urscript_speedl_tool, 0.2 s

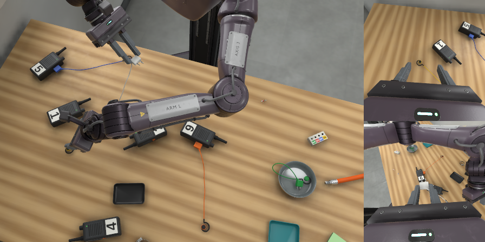R -140 806 559, 56 69 -46, -64 0 -77, 24. L -329 996 402, -61 77 20, 31 0 95, 69. Base. Camera 1127, 0 91 41, 100 0 0

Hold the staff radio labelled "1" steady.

speedl(in_tool([0.001, -0.001, 0.001, 0.00, 0.00, 0.00]), a=5) # right
rq_move(255) # right
speedl(in_tool([0.000, 0.000, 0.000, 0.00, 0.00, 0.00]), a=5) # left
rq_move(96) # left
set_base([-0.035, 0.010, -0.58])
